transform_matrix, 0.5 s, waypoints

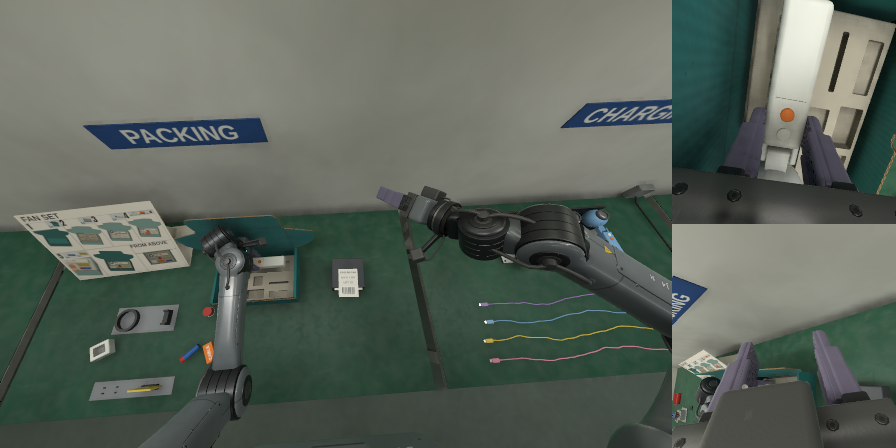R 502 -153 450, 71 50 -50, 12 -78 -61, 54. L 463 269 124, 0 -15 -99, -100 -1 0, 35. Base. Camera 222 -4 898, 44 -3 -90, -6 -100 0
right matrix: 0.695 0.119 0.709 0.502 -0.372 -0.785 0.496 -0.153 0.616 -0.608 -0.501 0.450; gripper: 0.054
left matrix: 0.007 -1.000 0.000 0.463 -0.989 -0.007 -0.150 0.269 0.150 0.001 -0.989 0.124; gripper: 0.035
base: 0.000 0.000 0.000

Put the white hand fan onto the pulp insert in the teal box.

right matrix: 0.695 0.120 0.709 0.502 -0.372 -0.784 0.497 -0.153 0.616 -0.609 -0.501 0.450
left matrix: 0.008 -1.000 0.002 0.468 -0.989 -0.008 -0.146 0.268 0.146 -0.001 -0.989 0.079; gripper: 0.028
